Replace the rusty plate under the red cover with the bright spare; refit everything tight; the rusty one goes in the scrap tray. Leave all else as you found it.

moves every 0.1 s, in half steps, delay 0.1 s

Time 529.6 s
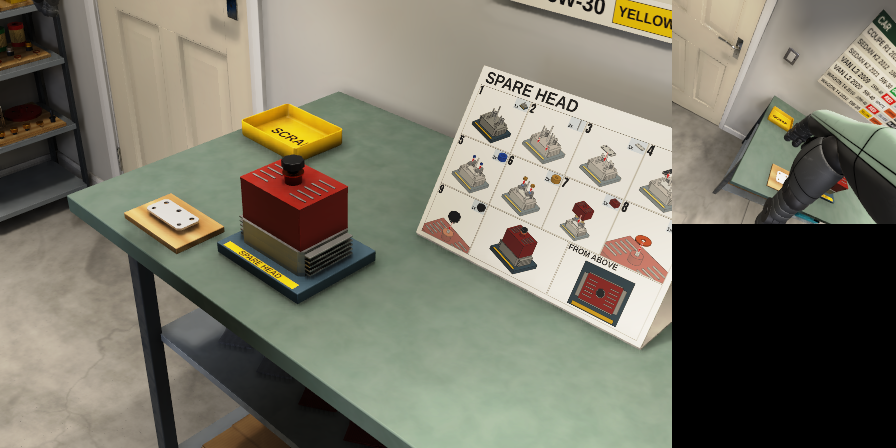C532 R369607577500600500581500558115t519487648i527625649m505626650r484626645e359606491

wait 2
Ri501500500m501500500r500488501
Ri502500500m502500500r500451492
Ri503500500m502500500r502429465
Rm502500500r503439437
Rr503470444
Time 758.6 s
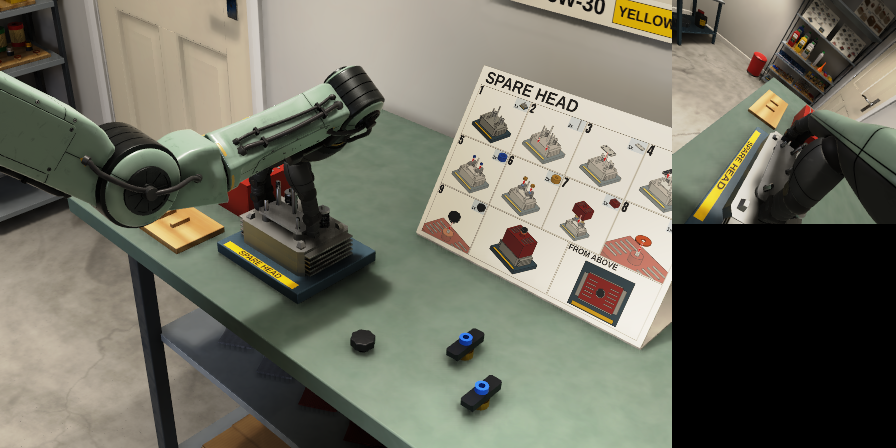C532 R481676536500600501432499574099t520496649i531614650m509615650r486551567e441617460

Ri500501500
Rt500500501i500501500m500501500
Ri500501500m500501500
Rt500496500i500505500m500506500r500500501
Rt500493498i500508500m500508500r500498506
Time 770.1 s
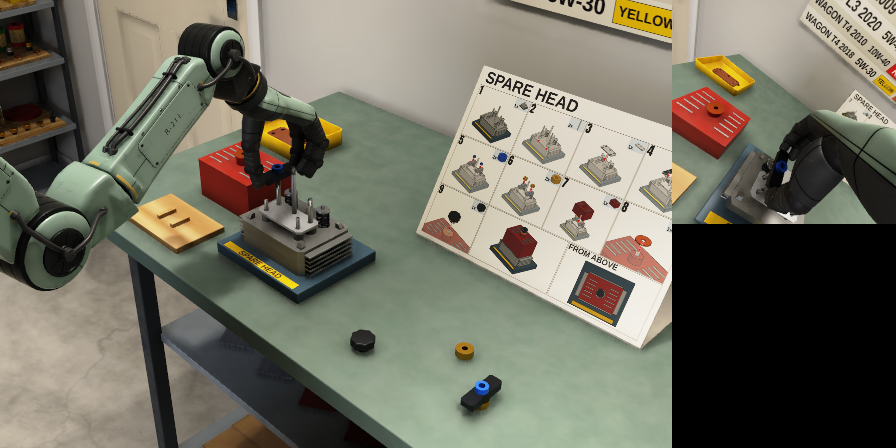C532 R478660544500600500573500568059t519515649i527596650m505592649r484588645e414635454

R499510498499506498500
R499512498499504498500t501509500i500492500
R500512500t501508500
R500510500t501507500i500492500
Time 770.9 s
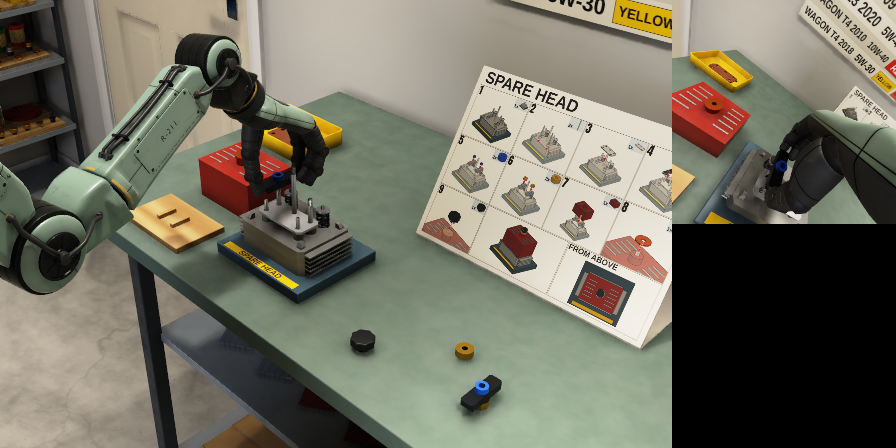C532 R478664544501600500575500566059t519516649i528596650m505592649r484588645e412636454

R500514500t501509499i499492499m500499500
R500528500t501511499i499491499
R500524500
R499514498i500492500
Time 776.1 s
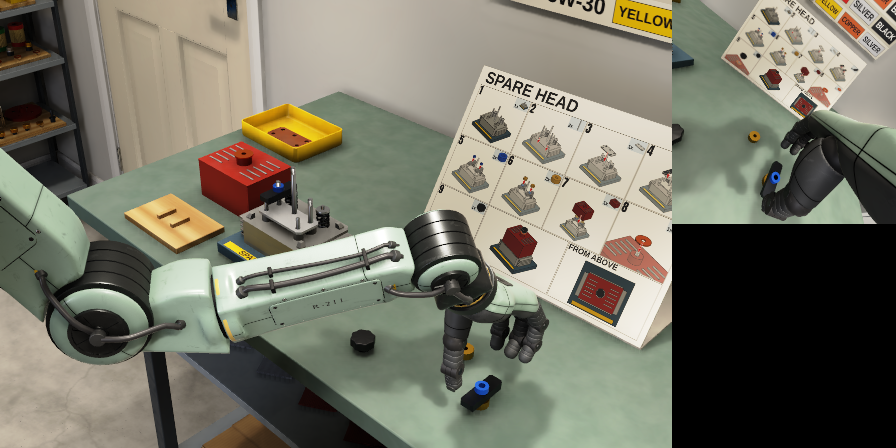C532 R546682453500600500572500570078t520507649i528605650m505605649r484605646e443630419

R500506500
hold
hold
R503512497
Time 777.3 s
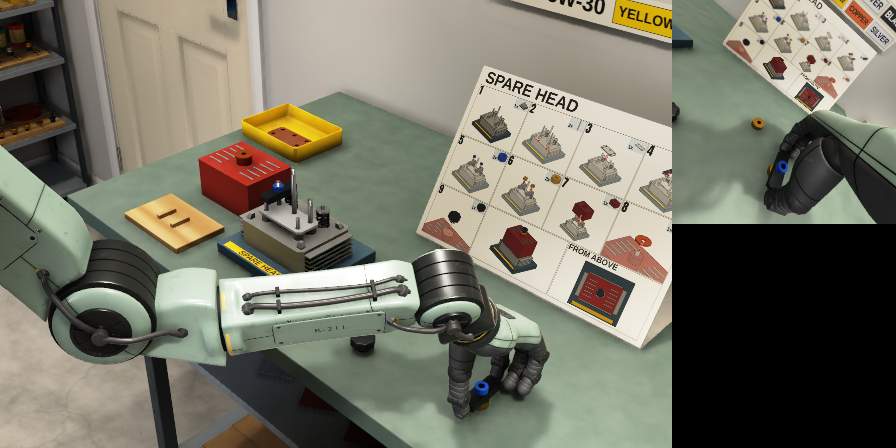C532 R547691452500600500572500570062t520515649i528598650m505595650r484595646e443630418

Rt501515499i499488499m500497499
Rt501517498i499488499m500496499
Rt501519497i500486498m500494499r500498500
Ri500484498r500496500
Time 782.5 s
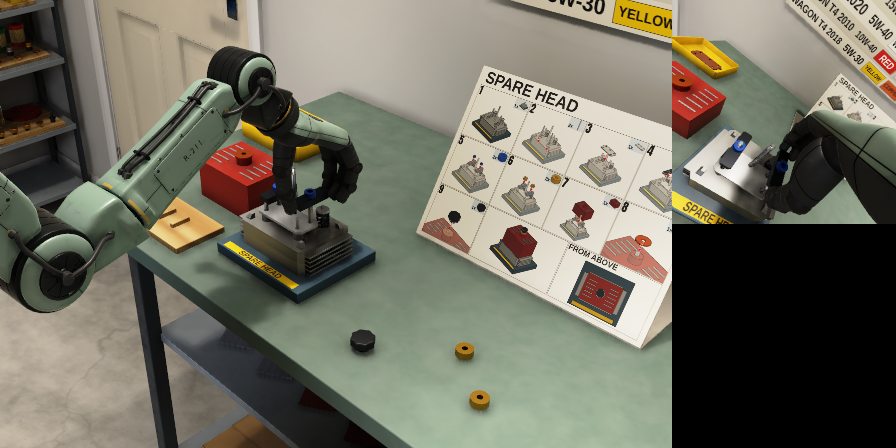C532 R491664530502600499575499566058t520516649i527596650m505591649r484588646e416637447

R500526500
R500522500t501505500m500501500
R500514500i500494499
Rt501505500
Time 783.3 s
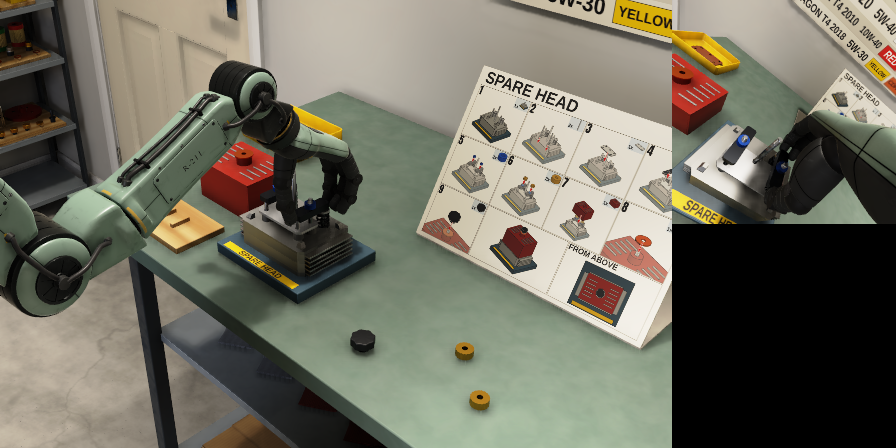C532 R491669531502600499575499566059t520516649i528596650m505591649r484588646e415638446

R499500498t501507500i500496501m500501501r500499499
Rt500495502i500505502m501511502r500484492
R500500500t501486502i502518502m502521503r501465471
Rt500479500i503527498m503523501r502463447
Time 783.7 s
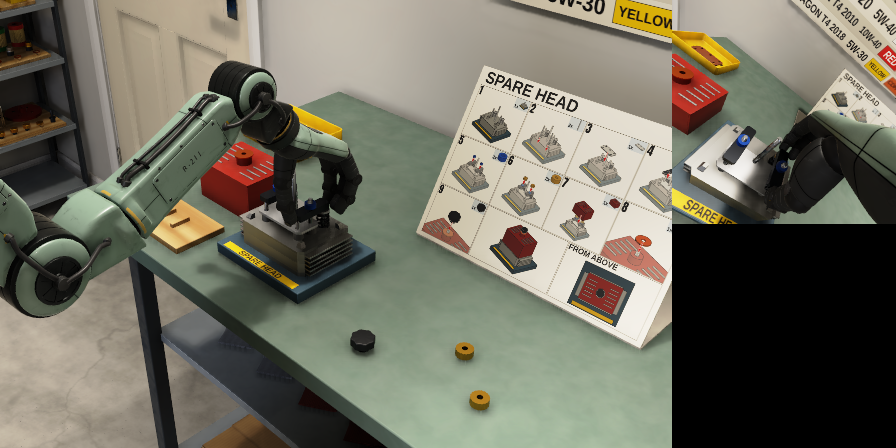C532 R491669530502600499575499566072t520511650i528603652m506601651r485570636e415638446

Rt500478498m502525499r502479450
Rt499483497r501495466
Ri500504499r501499488
Rr500500493
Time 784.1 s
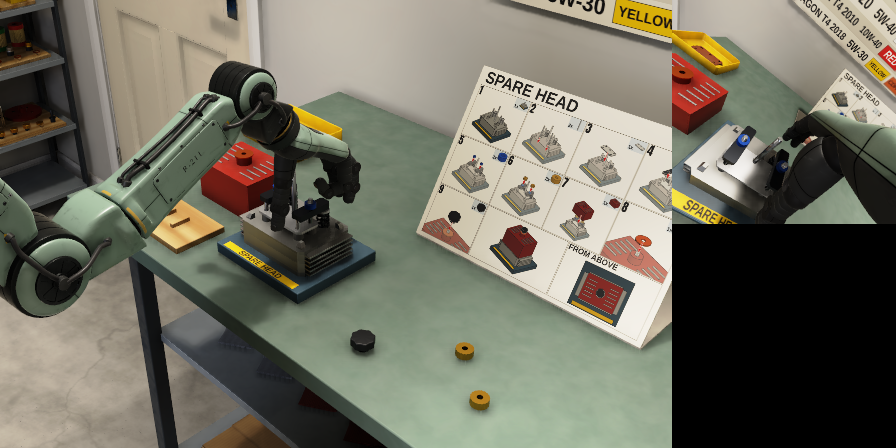C532 R491669530502600499575499566115t519489648i531624649m508624651r486549585e415638446

R500498500
R500486500
R500468500
R500446500
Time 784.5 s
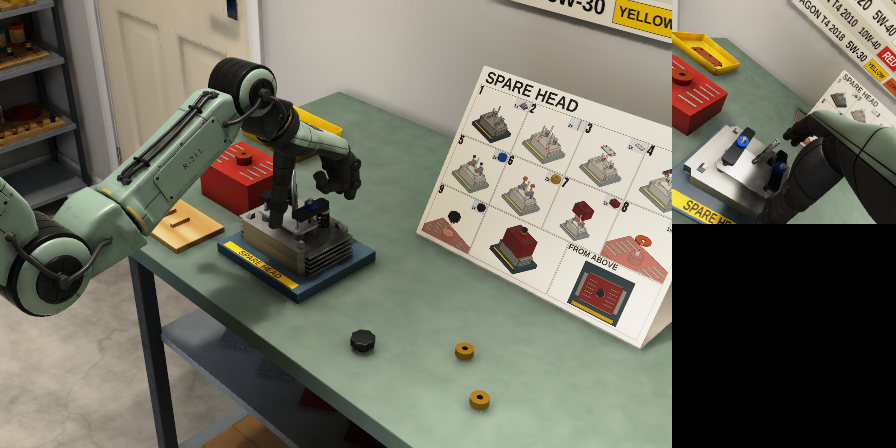C532 R491666530502600499575499566115t519487647i530625649m508626650r486549580e416637447

R500434500
R500436500
R501444498t500506501i500498500m500498499
R508458490498498501500t500510502i500495501m500495500
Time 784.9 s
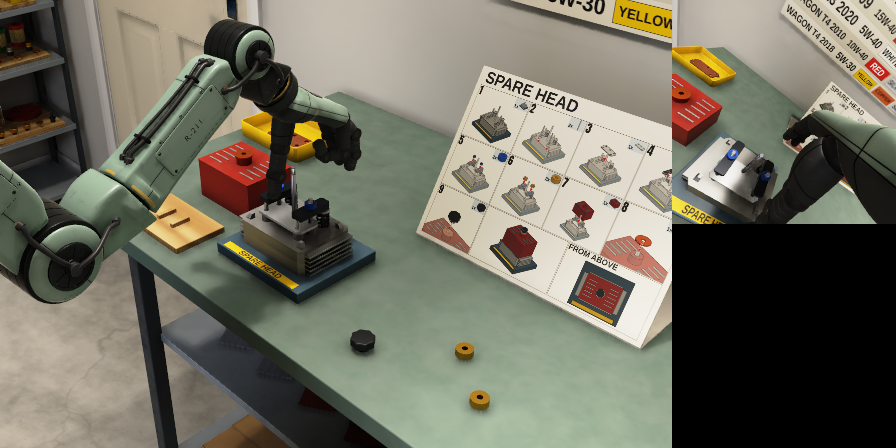C532 R491652530502600500575499566115t519488648i530625649m508625650r486549580e419635450

R519472477498496501500t500512501i500492501m500492500
R532492456501492502500t500511500i500491500m500490500
R544506439501490502500t500510500i500490500m500489500
R548516430500490500500t500510500i500490500m500489500
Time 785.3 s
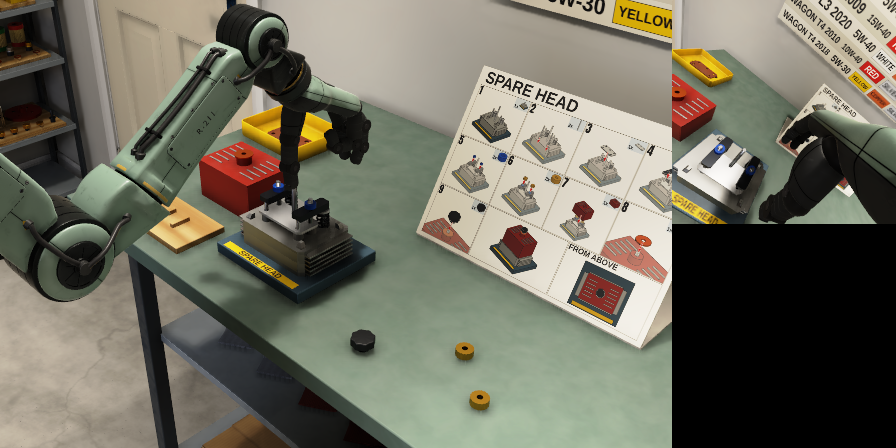C532 R496649523502600499572499570095t519501649i530615650m508616650r486549580e422634449

R550522429500490500500t500510500i500490500m500489500
R550526429500490500500t500511500i500489500m501489500
R550528429500490500500t500510500i500489500m501489500
R548530432501490502500t500509500i500489500m500489500
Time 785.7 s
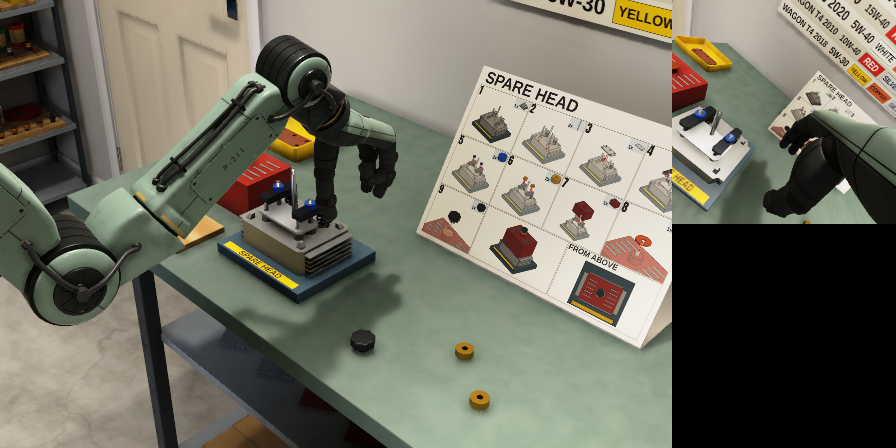C532 R508655505502600500565499576066t519515649i530600650m508600650r486549580e426636438

R548530432501490502500t500509500i500489500m500489500
R550530429500490500500t500508500i500489500m500489500
R548530432500492500500t500509500i500495500m500495500
R548530432500492500500t500502500i500495500m500495500
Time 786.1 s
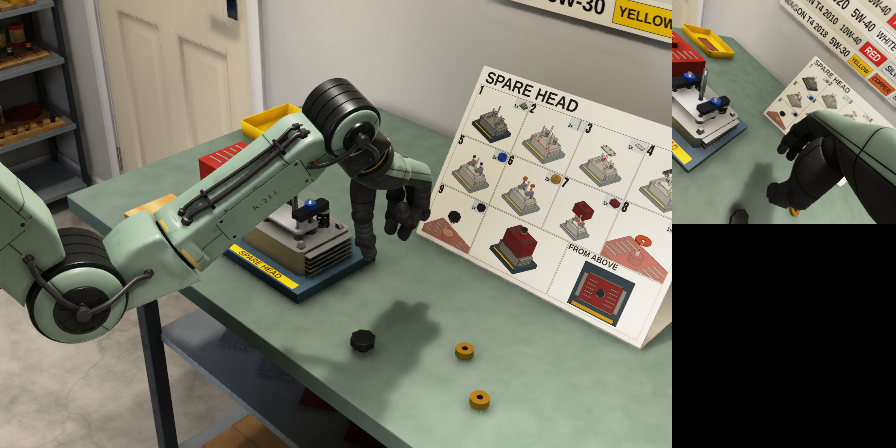C532 R519662490500600500559500581043t519525649i530587650m508588650r486549580e431635432

R550530431499490498500t500503500i500496500m500496500
R548532432499490498500t500502499m500497499
R546532432498490501500t501511498i500494499m500494499r500500497
R548532432500490500500t500501500i500499500m500499500r501500500
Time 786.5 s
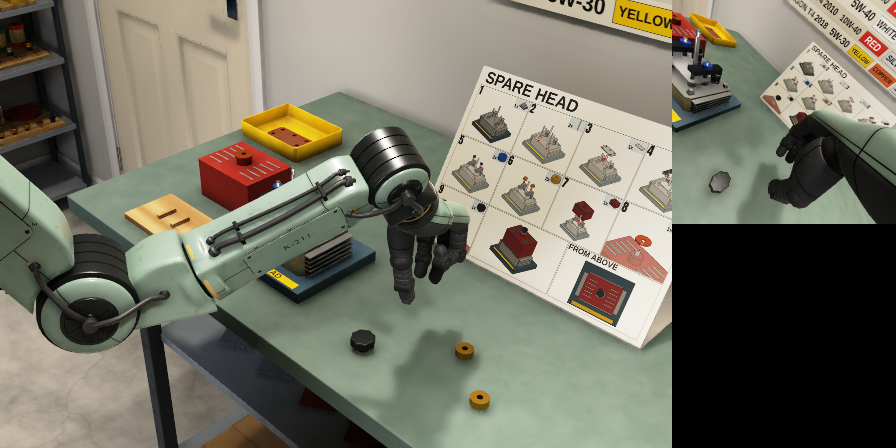C532 R530669474500600500552500585034t520530648i530583650m508584649r486549579e437633426

R548534432500490500500i500501500r500500501
R546538432500490500500
R545540436500490500500
R541542442500492500500
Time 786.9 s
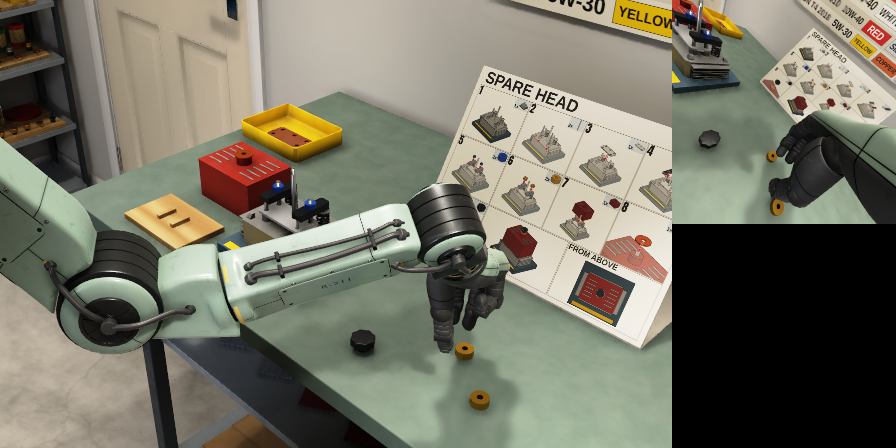C532 R540677460500600500545500589035t519529649i530584650m508583650r486549580e446627420

R535540452499492498500
R522536467499494498500
R512530482500496500500
R504518493
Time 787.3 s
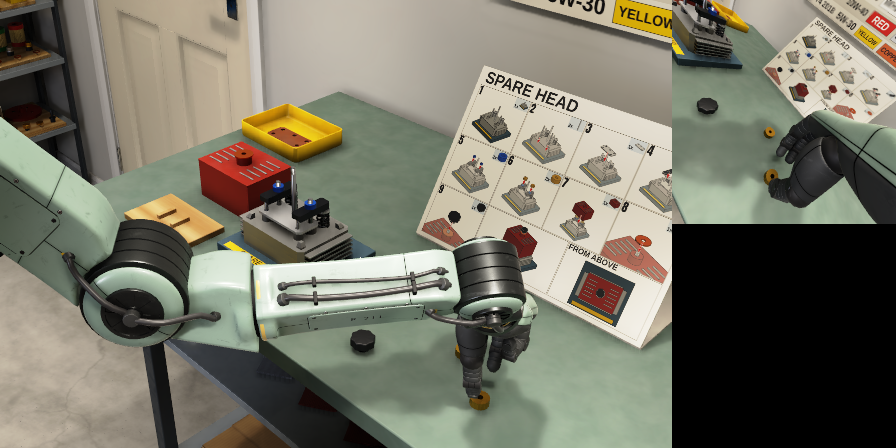C532 R546686452499600501540500591036t519529649i530584650m508583650r486549580e453622416

hold
hold
hold
R500514500
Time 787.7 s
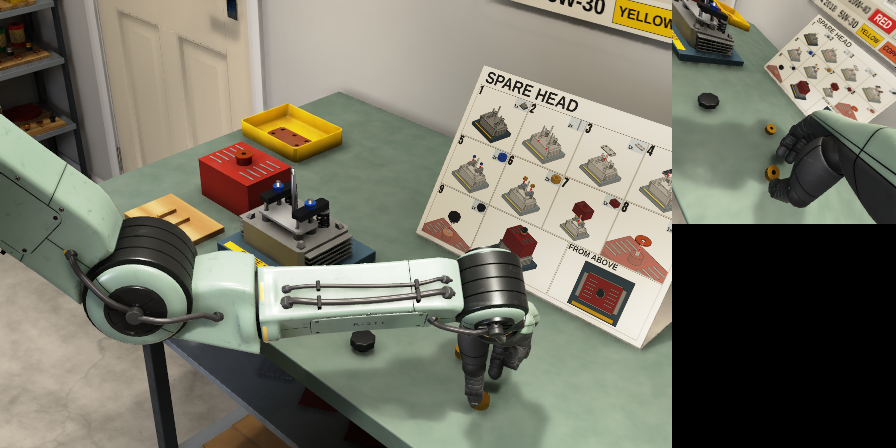C532 R546686451500600500540500591036t519529649i530584650m508583650r486549580e453622416

R500528500t500502500i500498500m500498500
R500528500t500505500i500495500m500495500
R500522500t500505500
R500518500t500505500i500495500m500495500
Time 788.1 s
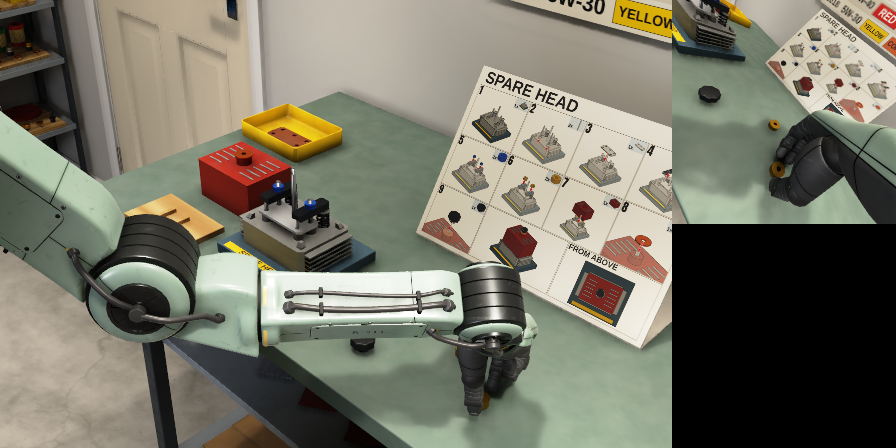C532 R546692451499600500540500591028t519532649i530580650m508579650r486549580e454621416

R500512500499500498500t500505500i500495500m500495500
R500506500t500504500i500495500
Rt500502499i500498499m500499499r500500499
Rt501510497i500496498m500496498r500500497
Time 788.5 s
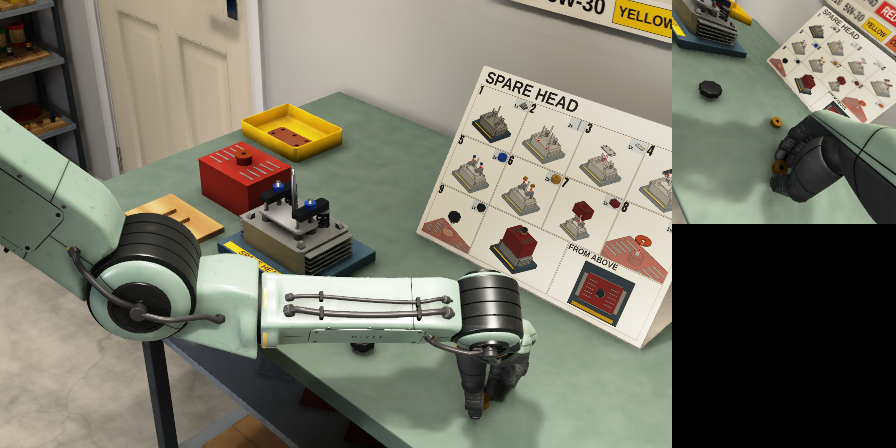C532 R546694451500600500540500591020t520536649i530575650m508575650r486549580e454621416

Rt502519494i499492497m499492496r500500496
R498498501t502523492i499490497m499490496
R499482502i498489497r500500496
R496464507500498500500i498488496m500490496
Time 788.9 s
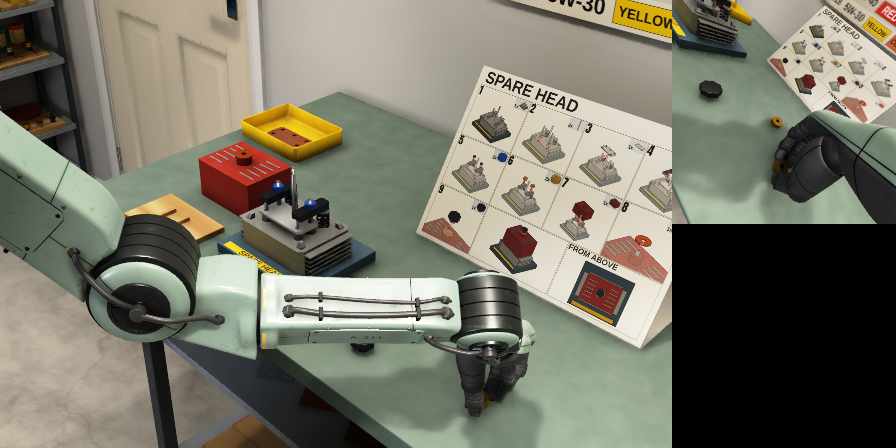C532 R546692452500600500540500591016t520540647i531576650m508574649r486549576e453622416

R484450525500494500500r500500497
R468442544500490500500i498487496r500501497
R454442562499488502500
R448446571499488502500r500501497
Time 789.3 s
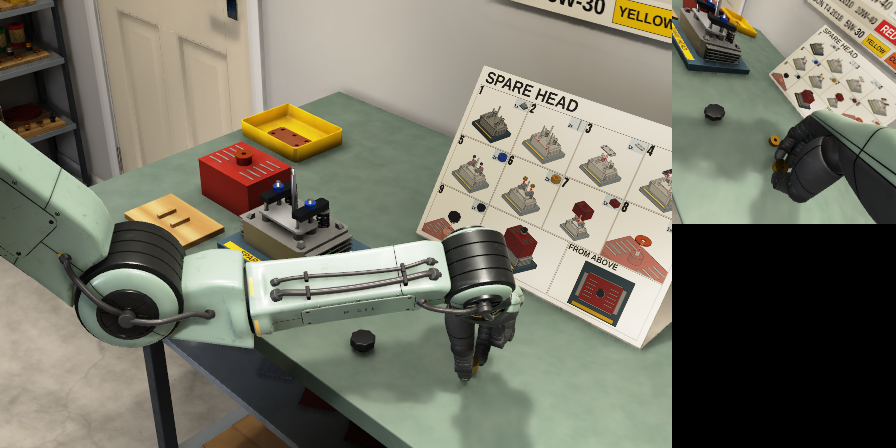C532 R540680460501600500534500594016t520540647i531575649m508574649r486549572e449626420

R446452576501488502500
R446454578501488502500i498488496r500501497
R444456579501488502500
R444458579501488502500
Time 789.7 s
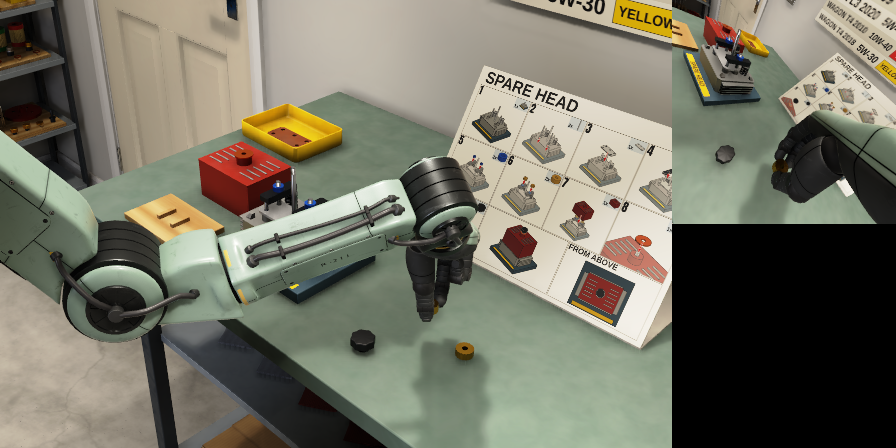C532 R528670477501600500526500597016t520539647i531575649m508574649r486551569e443629427

R444460579501488502500r500501499
R444460579501488502500
R444458579502486501500
R444458579502486501500
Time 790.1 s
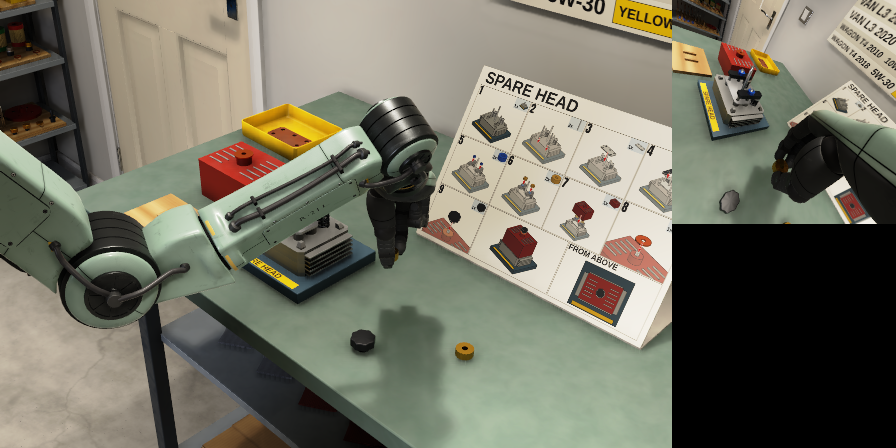C532 R515661495500600500516500599016t520539647i531575649m508574649r486551568e439630434

R446460578500488500500
R444462579500488500500
R442462579501488502500
R444466579501488502500
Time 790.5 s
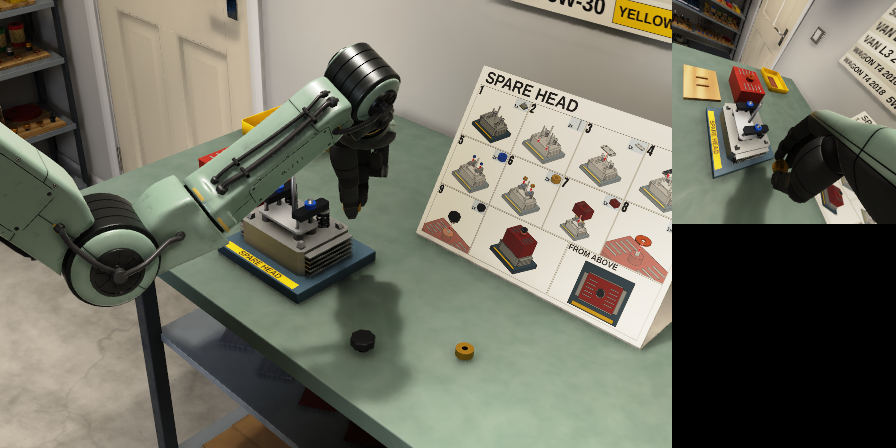C532 R503652512500600499507501600016t520539647i531575649m508574649r486551568e437629443

R446472576500488500500
R448480571502490499500
R461498556502492501500
R475516538501494502500
